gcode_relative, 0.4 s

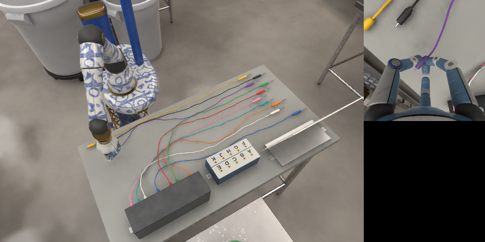R 428 -195 930, -5 -5 -100, 86 51 -6, 5, tips 0 -14 146, 7 7 143, -5 7 143. Base. Camera 1084 -131 2007, -51 24 -83, 47 88 -4

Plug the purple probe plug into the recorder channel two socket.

G91 G1 X71.4 Y86.2 Z2.9 A-1.5 B-3.2 C22.4 S13.0
M100 (middle) -1.0 -0.6 0.5
